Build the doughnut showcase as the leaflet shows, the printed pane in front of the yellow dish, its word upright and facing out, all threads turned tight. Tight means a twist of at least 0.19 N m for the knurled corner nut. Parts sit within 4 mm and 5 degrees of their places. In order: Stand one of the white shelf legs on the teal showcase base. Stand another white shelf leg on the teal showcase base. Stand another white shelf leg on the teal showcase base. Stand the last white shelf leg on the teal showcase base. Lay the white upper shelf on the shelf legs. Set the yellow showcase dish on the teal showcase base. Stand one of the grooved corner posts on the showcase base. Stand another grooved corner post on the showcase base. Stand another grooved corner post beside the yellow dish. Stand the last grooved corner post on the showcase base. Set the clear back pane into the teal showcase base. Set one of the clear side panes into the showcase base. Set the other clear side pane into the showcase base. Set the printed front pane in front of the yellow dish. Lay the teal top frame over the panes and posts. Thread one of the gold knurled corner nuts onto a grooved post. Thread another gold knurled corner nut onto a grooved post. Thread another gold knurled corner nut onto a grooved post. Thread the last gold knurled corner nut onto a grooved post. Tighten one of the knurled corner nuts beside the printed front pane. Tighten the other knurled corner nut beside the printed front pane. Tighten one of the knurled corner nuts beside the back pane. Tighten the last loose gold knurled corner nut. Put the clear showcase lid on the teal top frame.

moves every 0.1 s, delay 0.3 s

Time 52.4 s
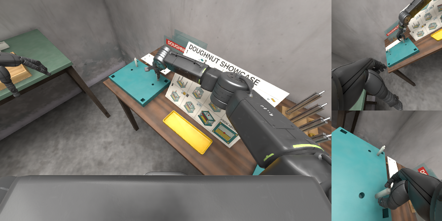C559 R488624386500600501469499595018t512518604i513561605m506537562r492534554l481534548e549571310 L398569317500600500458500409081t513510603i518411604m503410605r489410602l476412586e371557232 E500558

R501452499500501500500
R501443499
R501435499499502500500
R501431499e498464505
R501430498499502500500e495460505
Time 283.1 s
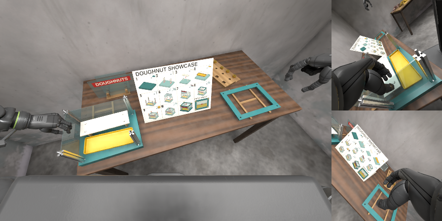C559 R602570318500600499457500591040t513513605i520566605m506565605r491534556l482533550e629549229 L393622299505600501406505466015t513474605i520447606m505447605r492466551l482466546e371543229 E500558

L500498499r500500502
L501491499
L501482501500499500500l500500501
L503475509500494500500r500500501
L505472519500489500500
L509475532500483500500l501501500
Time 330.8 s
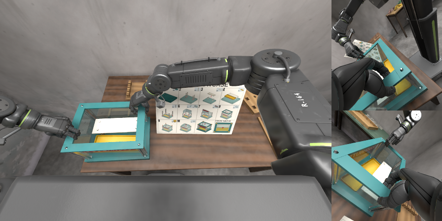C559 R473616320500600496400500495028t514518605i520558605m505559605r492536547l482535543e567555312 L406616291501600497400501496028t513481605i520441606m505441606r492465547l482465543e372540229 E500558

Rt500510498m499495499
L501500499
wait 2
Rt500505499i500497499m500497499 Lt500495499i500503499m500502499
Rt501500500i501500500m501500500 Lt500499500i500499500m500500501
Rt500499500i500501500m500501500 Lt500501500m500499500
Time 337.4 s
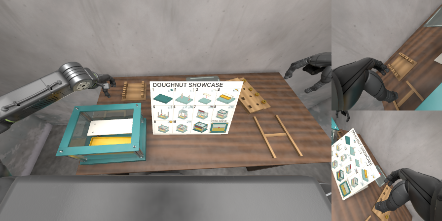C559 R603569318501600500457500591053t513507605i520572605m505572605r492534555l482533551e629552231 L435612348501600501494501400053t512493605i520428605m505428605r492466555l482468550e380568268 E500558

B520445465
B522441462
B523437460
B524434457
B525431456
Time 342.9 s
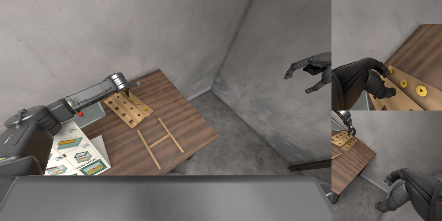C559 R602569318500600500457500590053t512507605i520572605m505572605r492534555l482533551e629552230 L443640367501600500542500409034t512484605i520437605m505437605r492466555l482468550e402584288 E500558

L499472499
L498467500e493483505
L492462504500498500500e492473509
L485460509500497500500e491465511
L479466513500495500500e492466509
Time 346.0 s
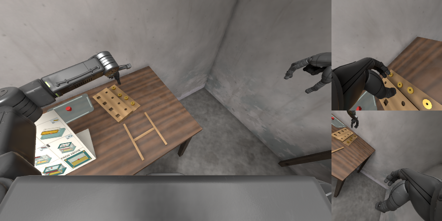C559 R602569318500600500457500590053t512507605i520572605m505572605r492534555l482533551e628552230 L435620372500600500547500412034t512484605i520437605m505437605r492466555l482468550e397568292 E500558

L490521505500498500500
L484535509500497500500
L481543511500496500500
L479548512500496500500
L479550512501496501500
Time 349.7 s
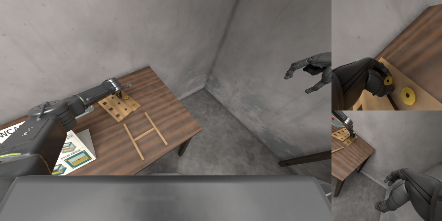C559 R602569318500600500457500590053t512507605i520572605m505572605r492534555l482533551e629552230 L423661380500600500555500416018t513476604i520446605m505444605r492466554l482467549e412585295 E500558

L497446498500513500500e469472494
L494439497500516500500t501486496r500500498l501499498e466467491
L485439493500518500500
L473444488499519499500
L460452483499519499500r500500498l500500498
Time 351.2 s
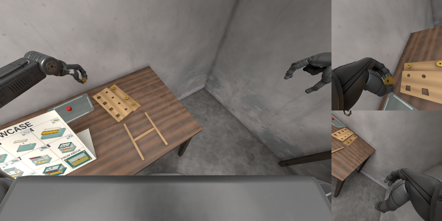C559 R602569318500600500457500590053t512507605i520572605m505572605r492534555l482533551e629552230 L392615368500600500501500400018t513476604i520446605m505444605r491465547l482465543e379560270 E500558

L484492493500505500500
hold
hold
hold
hold
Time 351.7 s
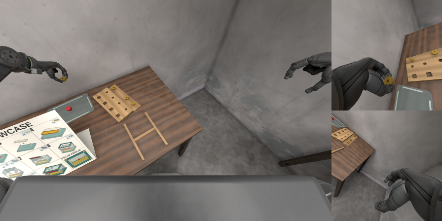C559 R602569318500600500457500590053t512507605i520572605m505572605r492534555l482533551e629552230 L374607361500600500481500402018t513476604i520446605m505444605r491465547l482465543e376557265 E500558

B500502503
B500507510
B499515522
B498524534
B497532546
B497539556
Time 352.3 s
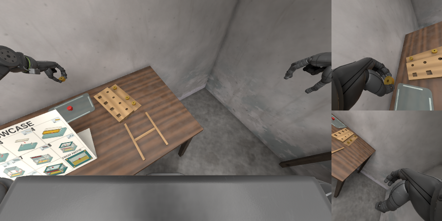C559 R602569318500600500457500590053t512507605i520572605m505572605r492534555l482533551e628552230 L373606361500600500480500402018t513476604i520446605m505444605r491465547l482465543e375557265 E500558

B496545564
B495550571
B494553576
B493556580
B493557582
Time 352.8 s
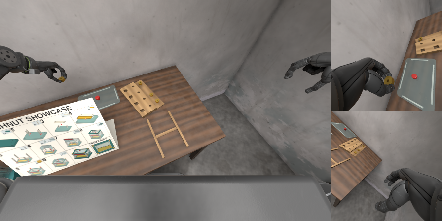C559 R602569318500600500457500590053t512507605i520572605m505572605r492534555l482533551e629552230 L373607361500600500480500402018t513476604i520446605m505444605r491465547l482465543e376557265 E500558

B493557582
B494555580
B494552576
Lt500486496m501507498r500499499 B495548570
B495543562
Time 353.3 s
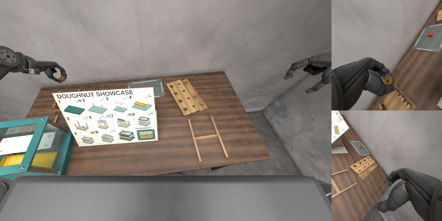C559 R602569317500600500457500590053t512507605i520572605m505572605r492534555l482533551e629552229 L373607361500600500480500402018t513476604i520446605m505444605r491465547l482465543e376557265 E500558

B496537553
B497530543
B499522532
B500514520
hold
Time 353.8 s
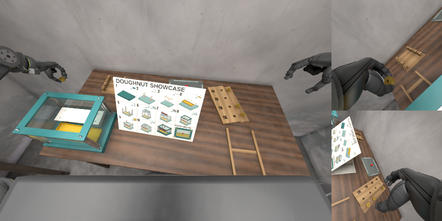C559 R603569318501600500457500590053t512507605i520572605m505572605r492534555l482533551e630552230 L374607361501600500480500402018t512476604i520446605m506444605r491464547l482465543e377557265 E500558

hold
hold
hold
hold
Lt502486496m499507497
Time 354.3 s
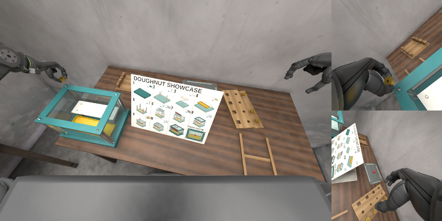C559 R603569318500600500457500591053t512507605i520572605m505572605r492534555l482533551e630552230 L374607361500600500480500402018t512476604i520447605m506444605r491464547l482465543e377557265 E500558

hold
hold
hold
L499500492501499501500
L497502487
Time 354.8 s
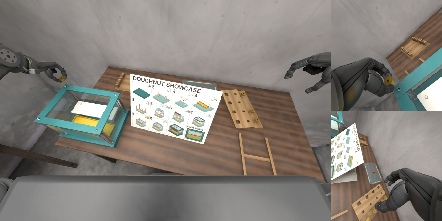C559 R602569318500600500457500590053t512507605i520572605m505572605r492534555l482533551e629552230 L373607361500600500480500402018t512476604i520447605m505444605r491464547l482465543e377557265 E500558

L496506486501499501500
L498508490
L499507495
hold
hold
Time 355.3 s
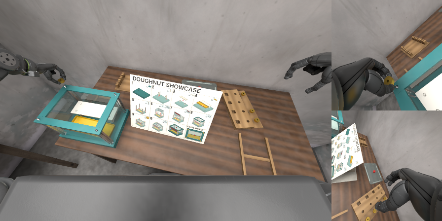C559 R602569318500600500457500590053t512507605i520572605m505572605r492534555l482533551e629552230 L373607358499600501481501402018t512476604i520447605m505444605r491464547l482465543e375556262 E500558

hold
hold
hold
hold
L500500499
L500502499
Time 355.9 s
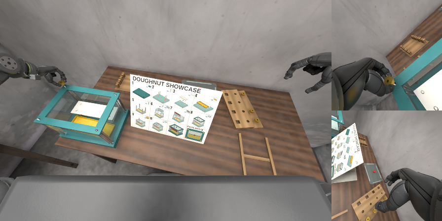C559 R602569318500600500457500590053t512507605i520572605m505572605r492534555l482533551e629552230 L372609357499600501481501402018t512476604i520447605m505444605r491464547l482465543e375557261 E500558

L500503499t503486496m500507497
L501504499
L501504499
L501504499
L500504499
L500504499
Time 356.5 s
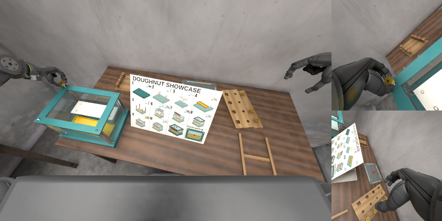C559 R602569318500600500457500590053t512507605i520572605m505572605r492534555l482533551e629552230 L372610357499600501481501402018t513476604i520447605m505445605r491464547l482465543e375557261 E500558

L500505499
L500499499t500486495m500506498
hold
L499498499
hold
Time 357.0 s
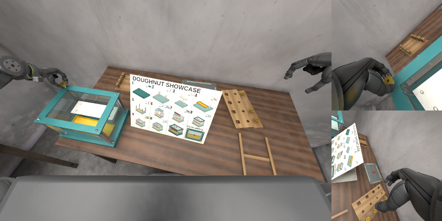C559 R602569318500600500457500590053t512507605i520572605m505572605r492534555l482533551e629552230 L372612358499600501481501402017t514476604i520447605m505445604r491464547l482465543e375558262 E500558

hold
hold
Lt501483495i498509497m500508497
L500500499t501481494i498510497m500509497
L500501499
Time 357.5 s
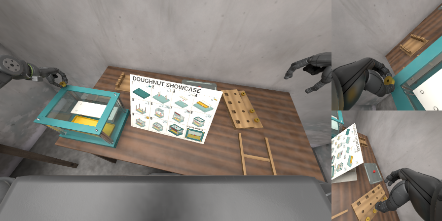C559 R602569318500600500457500590053t512507605i520572605m505572605r492534555l482533551e629552230 L372612358499600501481501402018t513476604i520447605m505445604r491464547l482465543e375557262 E500558

L500502499
L500502499i498510496
L500501499
L500501499
L500501499
L500502499
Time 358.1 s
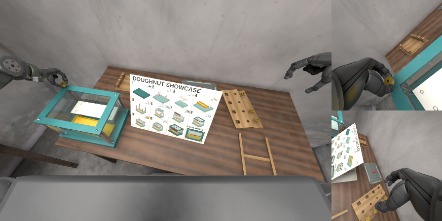C559 R602569318500600500457500590053t512507605i520572605m505572605r492534555l482533551e629552230 L372612357499600501481501402017t513476604i520447605m506445605r491464547l482465543e375558262 E500558

L500502499
L500502499
L500502499
L500502499
hold
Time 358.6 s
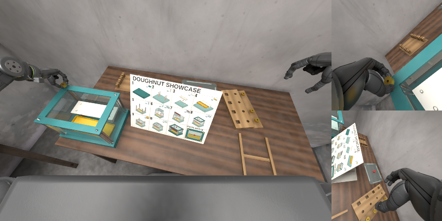C559 R602569318500600500457500590053t512507605i520572605m505572605r492534555l482533551e629552230 L372613357499600501481501402017t513476604i519447605m506445605r491464547l482465543e375558262 E500558

L500502499
hold
L500501499
L500500499
hold
L501499498
L500498498
L499499498
L498498498
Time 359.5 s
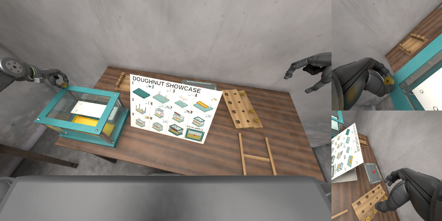C559 R602569318500600500457500590053t512507605i520572605m505572605r492534555l482533551e629552230 L372614358499600501481501402017t512476604i519447605m506445605r491464547l482465543e375558262 E500558

L499498499
hold
L500500499
L500501499
L500502499
L500503499
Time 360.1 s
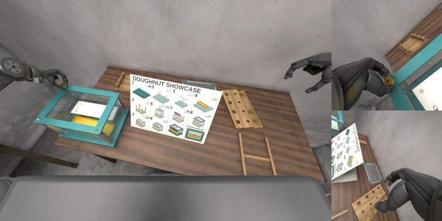C559 R602569318500600500457500590053t512507605i520572605m505572605r492534555l482533551e629552230 L372613357499600501481501402017t512476604i519447605m506445605r491464547l482465543e375558262 E500558

hold
Lt501480493i499509497m499509496
L500501500
L500500500
hold
L499501499
hold
L499502499
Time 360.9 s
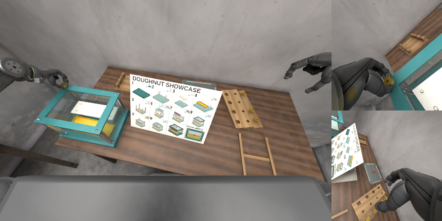C559 R602569318500600500457500590053t512507605i520572605m505572605r492534555l482533551e629552230 L372614358499600501481501402017t512476604i520447605m505445604r491464547l482465543e375558262 E500558

L500503499
hold
L501502500
L501501500
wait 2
L500502499
hold
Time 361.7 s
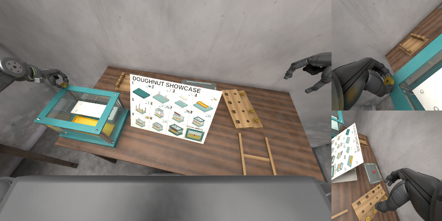C559 R602569318500600500457500590053t512507605i520572605m505572605r492534555l482533551e629552230 L372614358499600501481501402017t512476604i520447605m505445604r491464547l482465543e375558263 E500558

L501501499
L502500498
L503500498
L502499499
L501498498
L500499497
L500498497
L500498497
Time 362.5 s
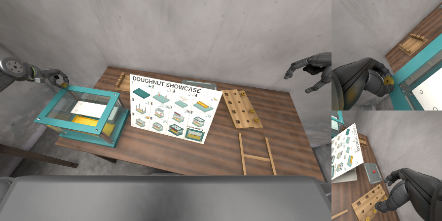C559 R602569318500600500457500590053t512507605i520572605m505572605r492534555l482533551e629552230 L373614358499600501481501402017t512476604i520447605m505445604r491464547l482465543e375558262 E500558

hold
L500499498
L500501498
L500502499
L501503499
L501503499
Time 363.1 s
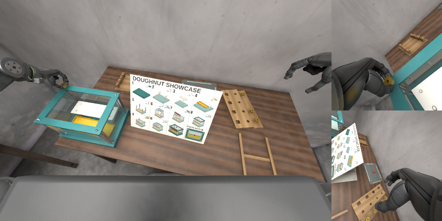C559 R602569318500600500457500590053t512507605i520572605m505572605r492534555l482533551e629552230 L373613357499600501481501402017t512476604i520447605m505445604r491464547l482465543e375558261 E500558

L500503499
L499502499
L498500499
L499500499
L500501499
Lt503481493m500510496
L500502498
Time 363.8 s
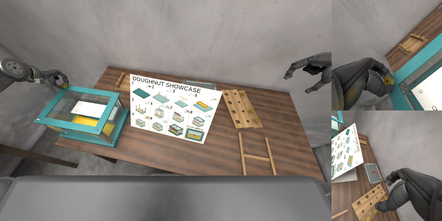C559 R602569318500600500457500590053t512507605i520572605m505572605r492534555l482533551e629552230 L372614357499600501481501402017t512476604i520447605m505445604r491464547l482465543e375558262 E500558

L500503498
L499502498
L498501499
hold
L499501499
L500501499
hold
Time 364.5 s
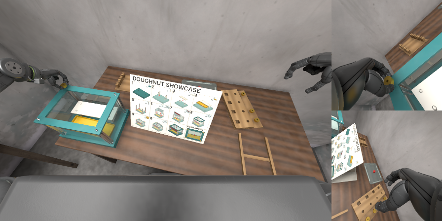C559 R602569318500600500457500590053t512507605i520572605m505572605r492534555l482533551e629552230 L372614357499600501481501402017t512475604i520447605m505445604r491464547l482465543e375558262 E500558

L500502499
L499501499
L498500500
L497500501
hold
L499498501
L500499500
L500499500
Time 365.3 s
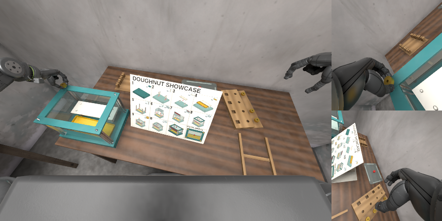C559 R602569318500600500457500590053t512507605i520572605m505572605r492534555l482533551e629552230 L372614358499600501481501402017t513476604i520447605m505445604r491464547l482465543e375558262 E500558

L501498501
hold
L501499500
L501500500
L501501499
L500502499
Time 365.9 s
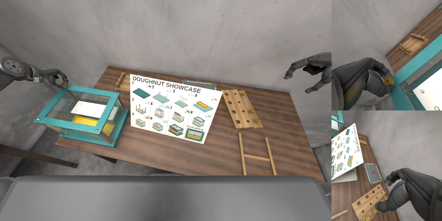C559 R602569318500600500457500590053t512507605i520572605m505572605r492534555l482533551e629552230 L372613358499600501481501402017t513476604i520447605m505445604r491464547l482465543e375558263 E500558

L500503499
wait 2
L500501499
L501500499
hold
L501501499
L500502499
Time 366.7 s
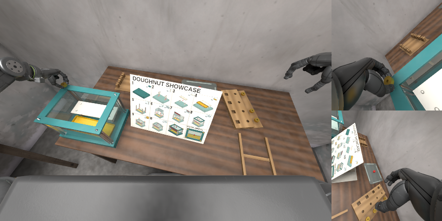C559 R602569318500600500457500590053t512507605i520572605m505572605r492534555l482533551e629552230 L372614358499600501481501402017t513476604i520447605m505445604r491464547l482465543e375559263 E500558

hold
L500503499
L501502499
L502501499
L501501499
L499501499
hold
L499502499
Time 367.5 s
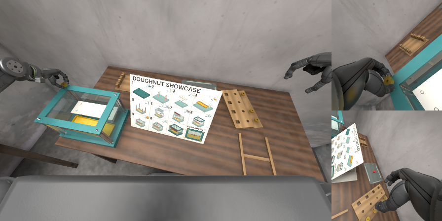C559 R602569318500600500457500590053t512507605i520572605m505572605r492534555l482533551e629552230 L372614358499600501481501402017t513476604i520447605m505445604r491464547l482465543e375559263 E500558

hold
L501501499
L502500498t501481494i499508498
L503500498
hold
L501499497
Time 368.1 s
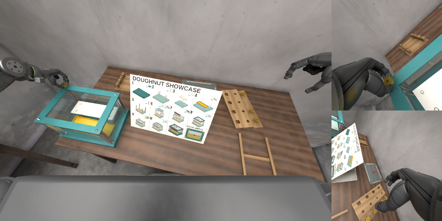C559 R602569318500600500457500590053t512507605i520572605m505572605r492534555l482533551e629552230 L372614358499600501481501402017t513476604i520447605m505445604r491464547l482465543e375559263 E500558

L501499497
L501498497
L501498497
hold
L500500498
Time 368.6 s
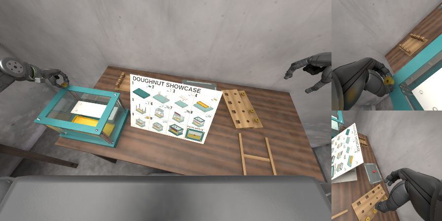C559 R602569318500600500457500590053t512507605i520572605m505572605r492534555l482533551e629552230 L373614358499600501481501402017t512476604i520447605m505445604r491464547l482465543e375558262 E500558

L501501498
L501502498
hold
L500502499
hold
L501503500
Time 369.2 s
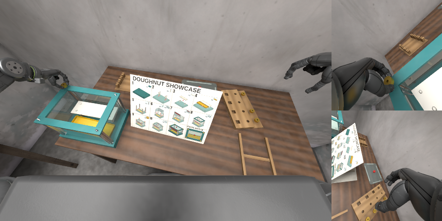C559 R602569318500600500457500590053t512507605i520572605m505572605r492534555l482533551e629552230 L373614357499600501481501402017t512475604i520447605m505445604r491464547l482465543e375558261 E500558

L501502499
L500502499
L500501499
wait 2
L500500498t503481494i498508497
L499500497
L499499497
L499498497
L499499498
L498498498
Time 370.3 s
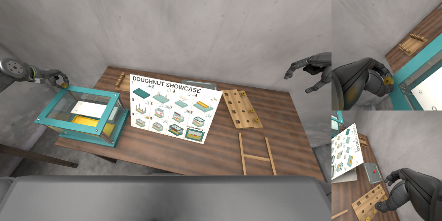C559 R602569318500600500457500590053t512507605i520572605m505572605r492534555l482533551e629552230 L373614357499600501481501402017t512476604i520447605m505445604r491464547l482465543e375558261 E500558

L498498499
hold
L499499499
L500500499
L500502499
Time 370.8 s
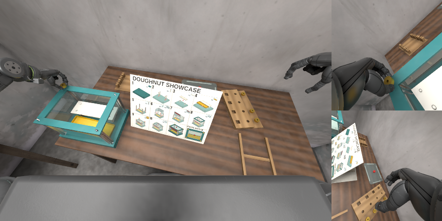C559 R602569318500600500457500590053t512507605i520572605m505572605r492534555l482533551e629552230 L372613357499600501481501402017t512475604i520447605m505445604r491464547l482465543e375558261 E500558

L500503499
hold
L500503498
L500502499
L499501499
L498501499
L498500499
L497499499
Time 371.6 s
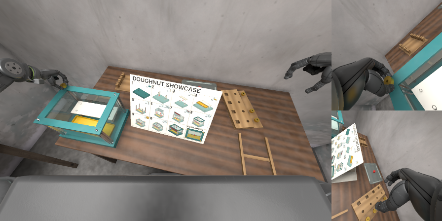C559 R602569318500600500457500590053t512507605i520572605m505572605r492534555l482533551e629552230 L372614357499600501481501402017t512475604i520447605m505445604r491464547l482465543e375558261 E500558

hold
L498499500
L499498501
L499499501
L500500500
